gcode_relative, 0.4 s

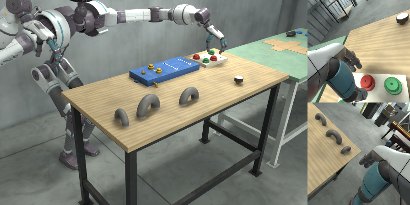R 460 -519 1129, 0 0 -100, 100 0 0, 119, tips 21 -14 152, 30 130 154, 6 130 155. L 851 560 942, -1 0 -100, -97 -25 1, 60, tips 21 -18 153, 34 -98 155, 9 -99 155. Base. Camera 1589 -1395 1640, -47 74 -48, 84 54 2

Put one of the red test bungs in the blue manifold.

T2 G91 G1 X0.6 Y-3.3 Z-27.9 A0.1 B-0.7 C0.6 S60.7
